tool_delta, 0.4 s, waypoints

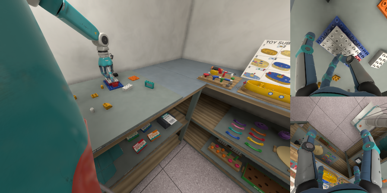R 521 -24 -135, 0 100 0, -61 0 79, 126, tips 0 -73 123, 72 0 123, 0 72 123, -72 0 123. L -246 258 614, 0 100 0, 83 0 55, 0, tips 0 2 123, 75 0 122, 0 -6 123, -78 0 121. Base. Head 52 34. Camera 327, 0 57 82, 100 0 0

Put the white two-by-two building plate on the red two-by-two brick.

R500500500t500500500i500500500m500500500r500500500 L505481476499500474528t500519500i517500490m500484500r485500490 E499500
